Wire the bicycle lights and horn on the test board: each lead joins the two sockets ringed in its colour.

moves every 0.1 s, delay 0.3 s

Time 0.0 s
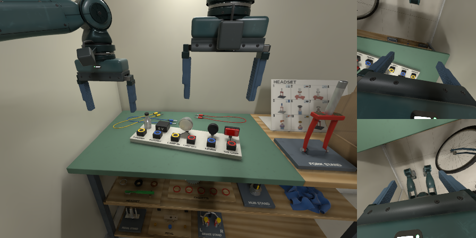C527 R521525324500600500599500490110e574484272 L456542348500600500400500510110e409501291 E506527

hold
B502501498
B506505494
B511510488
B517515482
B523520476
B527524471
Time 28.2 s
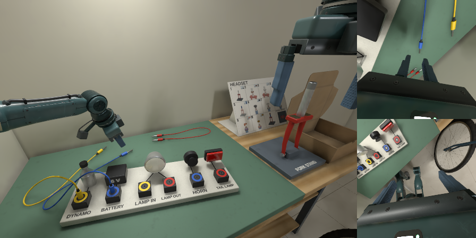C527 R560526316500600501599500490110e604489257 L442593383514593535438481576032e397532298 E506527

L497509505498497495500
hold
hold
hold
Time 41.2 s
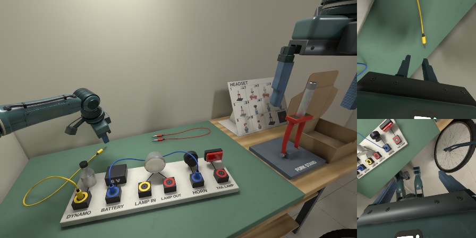C527 R560526316500600501599500490110e604489257 L421593389493592537429469564032e396538299 E506527

L486513501500489487500
L493506501500494494500
hold
L501500500
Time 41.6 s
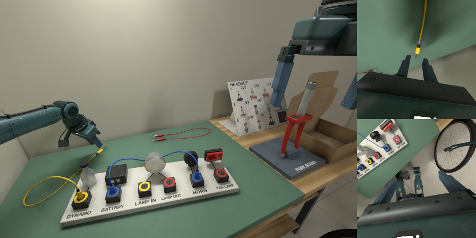C527 R560526316500600501599500490110e604489257 L411601391509592539409492540032e392545296 E506527

hold
L500501500
L503507501
L506513502
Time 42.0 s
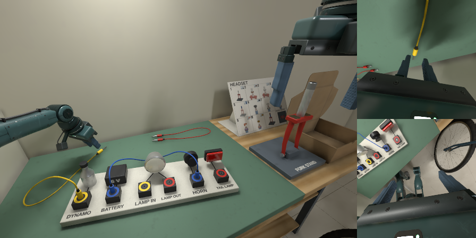C527 R560526316500600501599500490110e604489257 L408604391514591540406500533032e392546295 E506527

L505517503
L503517503
L502514502
L501510501
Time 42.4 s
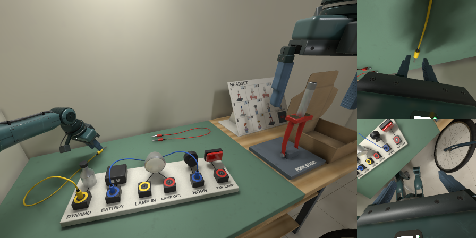C527 R560526316500600501599500490110e604489257 L409607392514591539406500534032e392547296 E506527

L500507501
L500504501500500499500
hold
hold
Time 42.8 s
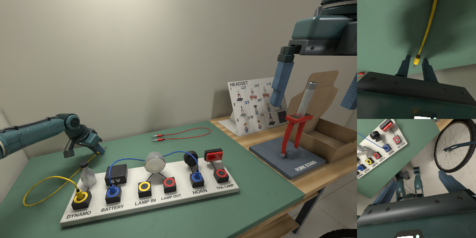C527 R560526316500600501599500490110e604489257 L410613393514591540406500533032e394550297 E506527

hold
L500500500500500500469
hold
hold
hold
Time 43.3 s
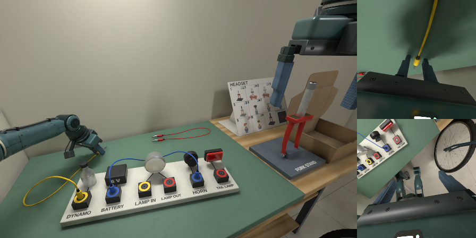C527 R560526316500600501599500490110e604489257 L410614393515591540406501534032e394551298 E506527

hold
hold
L500498500
L500496500
